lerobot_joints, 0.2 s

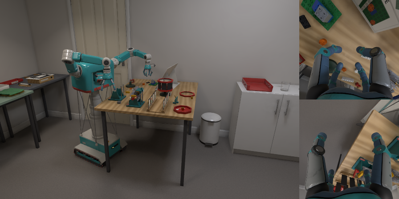R joints 123 68 -111 99 -60 78 134, 475 -278 224, -1 0 -100, 0 100 0, 126, tips 0 -73 123, 72 0 123, 0 72 123, -72 0 123. L joints 51 109 -50 109 -75 83 28, 362 519 157, 0 2 -100, 98 18 0, 51, tips 0 32 123, 32 0 123, 0 -32 123, -31 0 123. Torso joints 343. Base. Camera 1645 -1484 714, -50 80 -34, 85 53 0
{"right_j1.pos": 122.6, "right_j2.pos": 68.3, "right_j3.pos": -110.5, "right_j4.pos": 98.5, "right_j5.pos": -59.7, "right_j6.pos": 78.2, "right_j7.pos": 134.1, "right_grip.pos": 100, "right_thumb_x.pos": 0.0, "right_thumb_y.pos": -72.6, "right_thumb_z.pos": 123.2, "right_index_x.pos": 72.4, "right_index_y.pos": 0.0, "right_index_z.pos": 123.3, "right_middle_x.pos": 0.0, "right_middle_y.pos": 72.4, "right_middle_z.pos": 123.3, "right_ring_x.pos": -72.4, "right_ring_y.pos": 0.0, "right_ring_z.pos": 123.3, "left_j1.pos": 51.4, "left_j2.pos": 108.6, "left_j3.pos": -49.8, "left_j4.pos": 109.3, "left_j5.pos": -74.6, "left_j6.pos": 82.5, "left_j7.pos": 28.2, "left_grip.pos": 40, "left_thumb_x.pos": 0.0, "left_thumb_y.pos": 32.1, "left_thumb_z.pos": 122.8, "left_index_x.pos": 31.8, "left_index_y.pos": 0.0, "left_index_z.pos": 123.2, "left_middle_x.pos": 0.0, "left_middle_y.pos": -31.9, "left_middle_z.pos": 123.2, "left_ring_x.pos": -31.4, "left_ring_y.pos": 0.0, "left_ring_z.pos": 123.1, "t1.pos": 343.1, "forward.pos": 0.0, "left.pos": 0.0, "turn_left.pos": 0.0}

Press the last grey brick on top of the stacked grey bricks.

{"right_j1.pos": 122.5, "right_j2.pos": 68.4, "right_j3.pos": -110.6, "right_j4.pos": 98.5, "right_j5.pos": -59.9, "right_j6.pos": 78.1, "right_j7.pos": 133.9, "right_grip.pos": 100, "right_thumb_x.pos": 0.0, "right_thumb_y.pos": -72.5, "right_thumb_z.pos": 123.2, "right_index_x.pos": 72.3, "right_index_y.pos": 0.0, "right_index_z.pos": 123.3, "right_middle_x.pos": 0.0, "right_middle_y.pos": 72.3, "right_middle_z.pos": 123.3, "right_ring_x.pos": -72.3, "right_ring_y.pos": 0.0, "right_ring_z.pos": 123.3, "left_j1.pos": 63.6, "left_j2.pos": 104.2, "left_j3.pos": -53.1, "left_j4.pos": 115.1, "left_j5.pos": -74.2, "left_j6.pos": 88.7, "left_j7.pos": 41.3, "left_grip.pos": 40, "left_thumb_x.pos": 0.0, "left_thumb_y.pos": 32.2, "left_thumb_z.pos": 122.8, "left_index_x.pos": 31.9, "left_index_y.pos": 0.0, "left_index_z.pos": 123.1, "left_middle_x.pos": 0.0, "left_middle_y.pos": -32.0, "left_middle_z.pos": 123.1, "left_ring_x.pos": -31.6, "left_ring_y.pos": 0.0, "left_ring_z.pos": 123.0, "t1.pos": 343.1, "forward.pos": 0.1, "left.pos": 0.0, "turn_left.pos": 0.0}
